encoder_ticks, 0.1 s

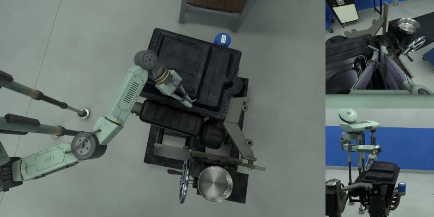R joints -67 102 -92 50 -136 101 90, 386 735 1015, 78 26 -56, 32 -95 0, 4. Torso joints 617. Camera 476 552 1885, -14 9 -99, 56 83 0
1284,3208,1001,2622,503,3199,3076,4,617

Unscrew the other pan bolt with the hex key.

1303,3209,1012,2647,514,3190,3064,0,617
